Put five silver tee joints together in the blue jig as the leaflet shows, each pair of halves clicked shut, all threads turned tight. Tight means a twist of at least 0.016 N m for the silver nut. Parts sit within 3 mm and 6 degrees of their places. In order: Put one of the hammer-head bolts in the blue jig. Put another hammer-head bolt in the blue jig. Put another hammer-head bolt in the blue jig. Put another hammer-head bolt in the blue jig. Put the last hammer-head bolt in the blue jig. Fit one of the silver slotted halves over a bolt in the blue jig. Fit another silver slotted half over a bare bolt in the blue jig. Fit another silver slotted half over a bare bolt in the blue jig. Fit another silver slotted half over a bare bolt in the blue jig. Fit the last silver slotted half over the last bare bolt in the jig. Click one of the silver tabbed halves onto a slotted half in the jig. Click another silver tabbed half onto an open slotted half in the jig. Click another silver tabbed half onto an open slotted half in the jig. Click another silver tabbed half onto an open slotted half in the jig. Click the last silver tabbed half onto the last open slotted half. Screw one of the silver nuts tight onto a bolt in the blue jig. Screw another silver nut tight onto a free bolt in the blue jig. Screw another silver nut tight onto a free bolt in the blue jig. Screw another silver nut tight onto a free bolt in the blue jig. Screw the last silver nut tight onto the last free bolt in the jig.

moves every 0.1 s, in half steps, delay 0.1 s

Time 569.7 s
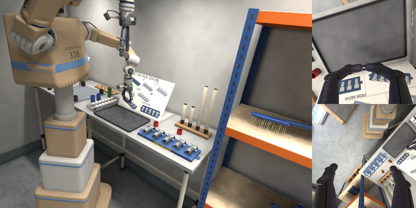C522 R469531462500600500501500600126t500426646i500574647e423466431 L462639573500600500426500567005t500511629i500489629e445546613

L552498402501444498500e543506398
L548500408501446498500
L542500414501448498500
L534500429501456498500
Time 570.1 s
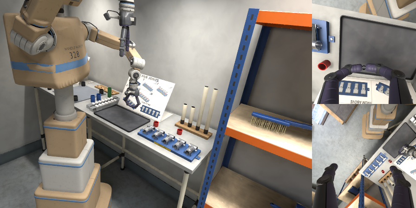C522 R469531462500600500501500600126t500426646i500574647e423466431 L473640552499600500405499532005t500511629i500489629e452548592

L528498445499466498500
L518498466499476498500
L510498480501486498500
L503498490501494498500
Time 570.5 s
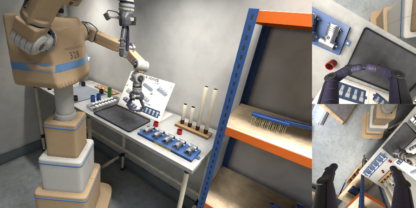C522 R469531462500600500501500600126t500426646i500574647e423466431 L479640541499600500400499509005t500511629i500489629e453549581

hold
hold
hold
hold
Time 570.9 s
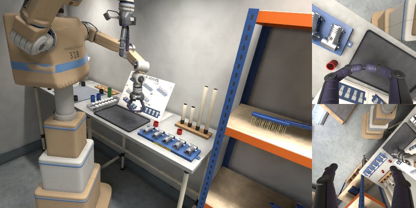C522 R469531462500600500501500600126t500426646i500574647e423466431 L479640541500600500400500507005t500511629i500489629e453549581

hold
L497498503
hold
L497498503
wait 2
